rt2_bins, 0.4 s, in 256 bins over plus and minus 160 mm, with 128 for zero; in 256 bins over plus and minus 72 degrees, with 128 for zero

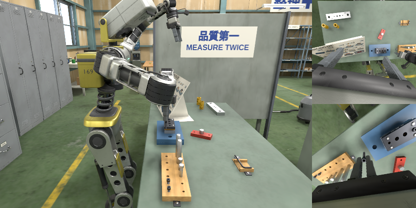R 301 -139 155, 0 -1 -100, 36 93 -1, 12. L 395 209 520, 28 -9 -96, -30 -96 0, 110. Base. Camera 232 -1042 509, 2 95 -30, 100 -2 0

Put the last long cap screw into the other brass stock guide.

0 142 176 122 128 128 150 255 128 128 128 128 128 128 0 128 128 128
